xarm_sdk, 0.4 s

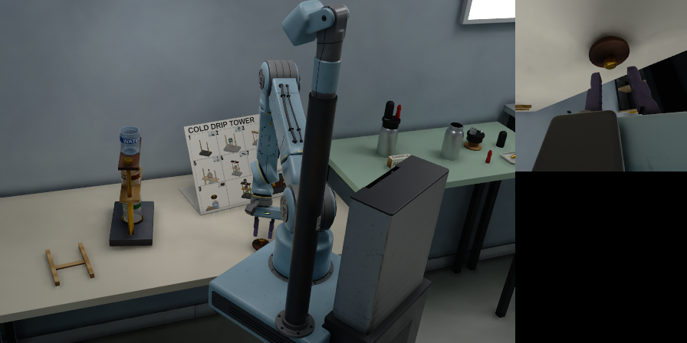R 349 -185 50, -19 32 -93, -86 -50 1, 34. Base. Camera -628 1089 1159, 54 -69 -49, -76 -64 6
arm.set_servo_cartesian([348.9, -185.4, 50.4, 179.6, 22.1, -60.0])
arm.set_gripper_position(401)
base.move(0.0, 0.0, 0.0)

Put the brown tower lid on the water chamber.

arm.set_servo_cartesian([344.8, -188.0, 27.5, 179.5, 22.0, -60.2])
base.move(-0.1, -0.1, 0.0)
